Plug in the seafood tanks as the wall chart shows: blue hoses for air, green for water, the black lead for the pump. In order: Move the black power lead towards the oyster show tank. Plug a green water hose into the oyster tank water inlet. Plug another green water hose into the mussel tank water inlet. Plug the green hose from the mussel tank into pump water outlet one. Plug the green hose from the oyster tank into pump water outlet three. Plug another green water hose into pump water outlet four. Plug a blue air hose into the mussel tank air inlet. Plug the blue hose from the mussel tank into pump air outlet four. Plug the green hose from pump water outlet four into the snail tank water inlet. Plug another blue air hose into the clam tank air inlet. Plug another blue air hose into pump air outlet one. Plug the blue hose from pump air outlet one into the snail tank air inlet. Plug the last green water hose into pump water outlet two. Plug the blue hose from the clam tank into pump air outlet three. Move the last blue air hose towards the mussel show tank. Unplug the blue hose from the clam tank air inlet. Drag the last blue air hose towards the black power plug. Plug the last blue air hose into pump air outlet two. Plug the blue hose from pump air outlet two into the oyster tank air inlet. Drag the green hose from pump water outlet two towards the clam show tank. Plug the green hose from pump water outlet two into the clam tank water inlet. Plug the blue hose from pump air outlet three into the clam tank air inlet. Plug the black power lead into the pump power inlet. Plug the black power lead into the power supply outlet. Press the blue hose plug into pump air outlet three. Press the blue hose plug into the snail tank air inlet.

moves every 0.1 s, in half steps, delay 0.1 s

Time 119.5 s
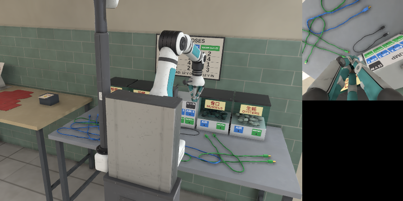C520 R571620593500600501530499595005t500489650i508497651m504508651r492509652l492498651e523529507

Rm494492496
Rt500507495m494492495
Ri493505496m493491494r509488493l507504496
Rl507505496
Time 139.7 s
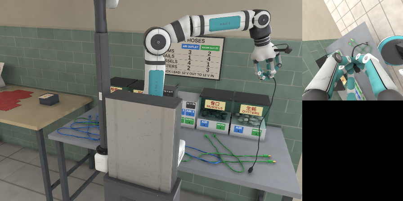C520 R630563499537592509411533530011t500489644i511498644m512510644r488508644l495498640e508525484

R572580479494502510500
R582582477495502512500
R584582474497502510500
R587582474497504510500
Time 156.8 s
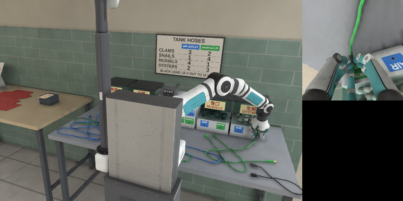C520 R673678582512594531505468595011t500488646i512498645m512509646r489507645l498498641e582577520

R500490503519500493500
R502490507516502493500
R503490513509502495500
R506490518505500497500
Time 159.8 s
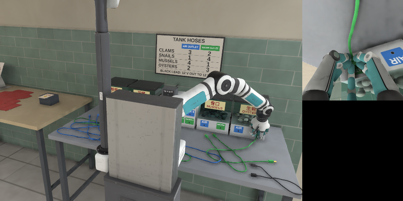C520 R674677585516590541504458591022t500477646i518494645m514515645r489509643l486492644e582575519

R495486488t500495501m502506501r489523503l492500501
R493482486494500500500t500499500i502499500r490522503
R493474486489500504500t500501500r492519503
R489464485485498506500
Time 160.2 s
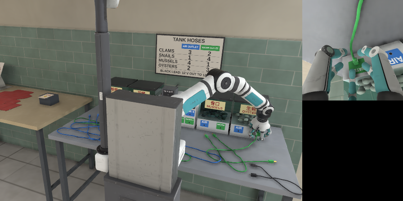C520 R673675582516590540504459591053t500465647i532490647m520527647r480527645l467489647e581572517

R487456484481500507500
R486458486481500507500r498505501
R488466490485500506500r501498501
R491480495r504491500
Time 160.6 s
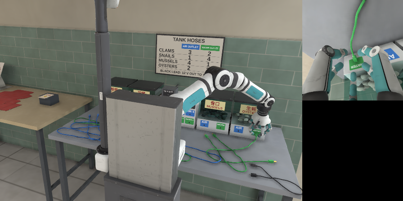C520 R671667578511595529505470595060t500466646i532489647m520528647r475539647l467489647e579569518

R496492499497500500500r505489499
hold
hold
R480498486497496500500
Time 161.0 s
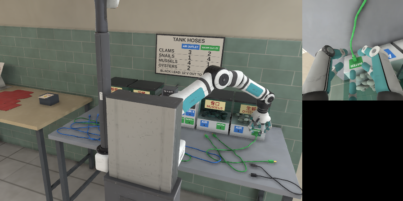C520 R670665578510596526506474596053t500466647i532489647m520528647r479530647l467489647e578569518

R462498471496490499500
R435496459491482498500
R412500455487478500500
R394508477484474500500
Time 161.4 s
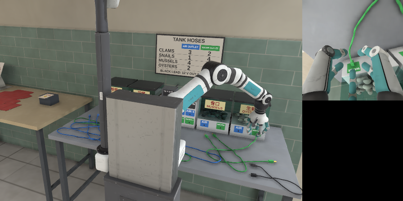C520 R662665572509597523498477597052t500466647i532489647m520528647r480528647l467489647e574561516

R384516505483472501500
R379520529482472503500
R382522542483472504500
R390522554485472503500
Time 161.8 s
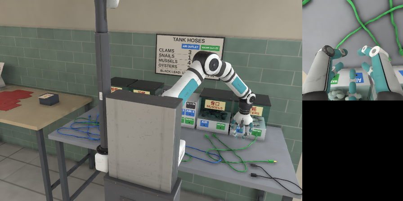C520 R641668571506599514481487597052t500466647i532489647m520528647r480528647l467489647e563551518

R400522563486472504500
R417520571488474505500
R434518573492478504500
R454512558496484502500
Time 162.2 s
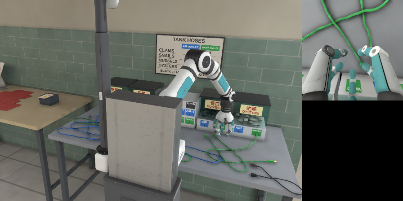C520 R616674585501600502459498591052t500466647i532489647m520528647r480528647l467490647e556551527

R469506537499490502500
R486502517
R496498505502498501500
hold
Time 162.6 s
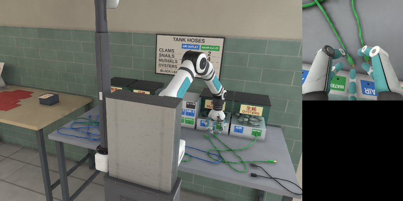C520 R609676595500600500451500587052t500466647i532489647m520528647r480528647l467490647e554554533

hold
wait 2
R500500497
hold
hold
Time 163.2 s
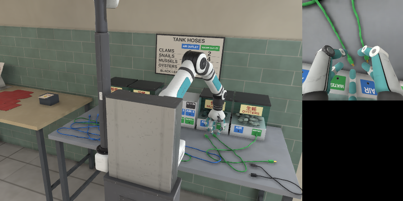C520 R609676595500600500451500587052t500466647i532489647m520528647r480528647l467490647e554554533

hold
R510512503500496500500t500503500i497501500m498497500r502497500l503501500
R521526510500494500500t500505500i495502500m497495500r503496500l505501500
R525540511500494500500t500505500r503496500l505501500
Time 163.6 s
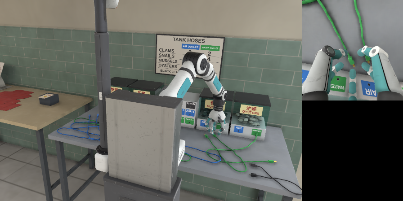C520 R610677595500600500450500587051t500467647i532490647m519527647r480528646l468490647e555555533

R522546508500494500500t500501500i498501500m499498500r501499500l502501500
R513536503t500505498i493502497m495493497r504494497l507503497
R503522500501498498500t500501500i499500500m499499500r501499500l501501500
Rt500503499i495501498m497496498r503496498l505501498
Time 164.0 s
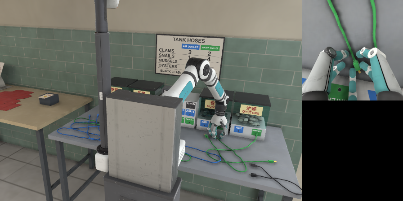C520 R614687597499600500447500585038t500473646i525492645m515521646r484522645l475492645e559563537

Rt500507497i489504495m493491495r507491495l511503495
Rt500512494i482506491m489485491r511485491l518506491
Rt500512495i484505492m489486491r511486492l516505492
Rt500509496m489489492r510490493
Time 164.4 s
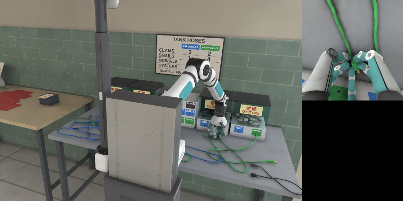C520 R614688597500600500446500584021t500480642i514496640m513513643r486513642l487496640e559563537

R500498497t500505499i494502498m492492495r508496497l503501500
Rt500505499m491492495
Ri493502497r509497497l503502499
Rt500506497i492502496m490491494r510496496l504502498
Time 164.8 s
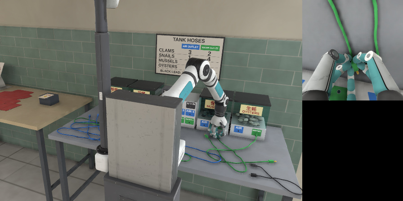C520 R614688597500600500446500584018t500483643i513496641m512512643r486509641l490496640e559563537

Rt500506497m490490493r510495496l505502498
Rt500506497i491502496
hold
Rt500507497i490503495m489489492r511494494l506503496
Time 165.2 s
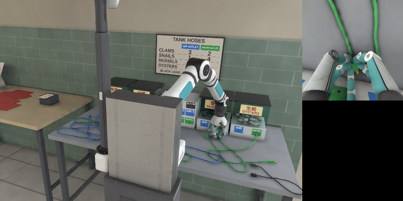C520 R614688597500600500446500584017t500484643i513496642m512512644r487509642l490496640e559563537

Rt500508496i489503493m488488491r512493493l508504495
Rt500509496i488504493m488487491r513492493l509504495
Ri487504493m487487490
hold
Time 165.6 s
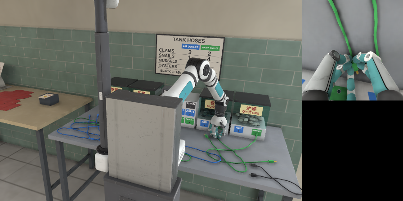C520 R614687597500600500446500584015t500485643i513497642m512512644r487508642l491496641e559563537

Rt500509495m487486489r513492492l510504494
Ri486504492
Rt500508496i488503493m488488491r510492493l508504495
Rt500499499i498500498m494497496r504500498l498500500
Rt500489502i511496503m503508501r496510503l486496504
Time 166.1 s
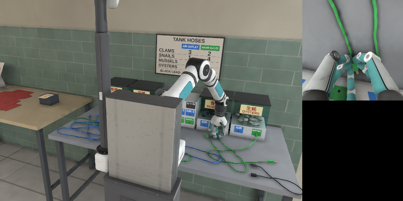C520 R614687597500600500446500584015t500485643i513497642m512512644r487508642l491496641e559563537

Rt500485503i516494504m506513502r493515504l481495505
Rt500485504i517494505m507513503r494516504l483496505
Rt500487503i510496503m506512503r495514503
Rt500491502i507497502m504508502r498512502l496499501
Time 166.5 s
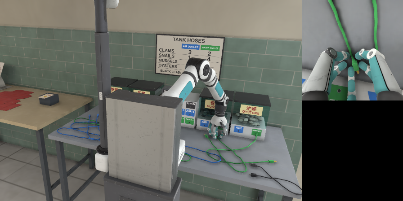C520 R614687597500600500446500584037t500473645i525492645m516522645r482519645l475492646e559563537

Rt500493501i505498501m503506501
Rt500497501i502499501m502503501r500504501l501500500
Rt500507498i492503497m495492497r506492497l509503497
Rt500514495i483506493m489484493r511484493l517505493
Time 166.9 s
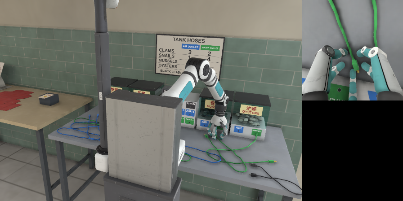C520 R614687597500600500446500584052t500466647i529490646m519527647r481528647l471491646e559563537

Rt500518493i478507489m486480489r514479489l520506489
Rt500497503i507498503m503504503r497503503l492497503
Rt500490505m506511505r494511505
Rt500487505i517495507m507513505r494515506
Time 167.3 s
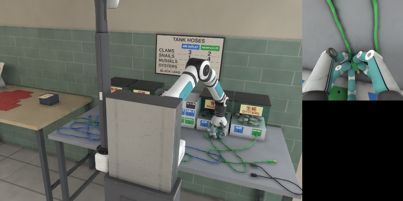C520 R614688597500600500446500584024t500479643i516495641m513516643r486514642l487495640e559563537

Rt500489503i507498502m505510503r495511503
Rt500492502i504499501m504507502
Ri503499501
Rm502503502
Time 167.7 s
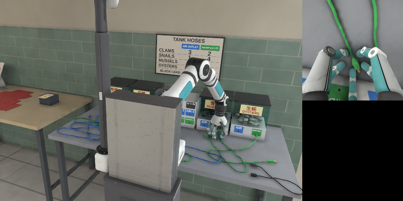C520 R614687597500600500446500584049t500468647i529491647m519527647r481527647l472491647e559563537

hold
Rt500498501m501502501r499502501
Rm501501501r499501501
Rt500500501i501499500r500500501
Ri500499500r500499501
R501506493t500501501i499500500m500500501
R503506490t500501500m500499500r500498500
R505508488r501497500
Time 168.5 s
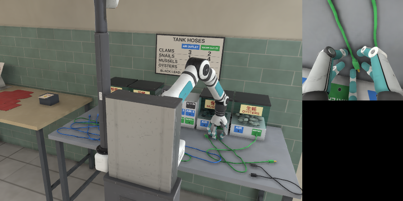C520 R614687597500600501446499584051t500468648i530490647m519528648r481528648l472491647e559562537

R505508488t500505499i496502500m497495499r503494499l503501500
Rt500508499i493503499m495492499r505492499l506502500
Rt500511499i491503499m493490499r506490499l509503500
Rt500512500i490503500m493490500r507490500l511504500
